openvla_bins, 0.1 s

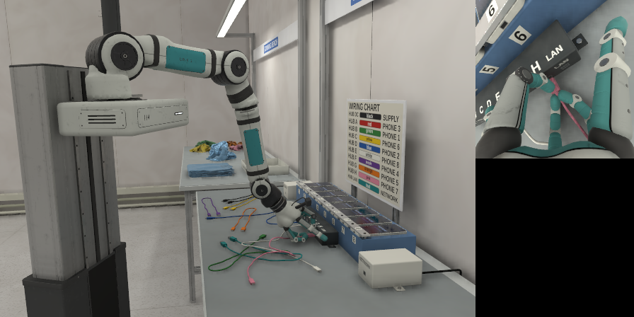R 250 267 1420, 69 69 23, -71 70 5, 12, tips 0 -14 133, 104 -34 137, 7 12 133, -7 12 133, -113 -36 129. Base. Camera 1366, -3 -99 -16

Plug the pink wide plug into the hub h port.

130 128 128 127 129 128 21 128 128 128 128 128 128 128 128 128 128 127 127 128 128 128 128 128 128
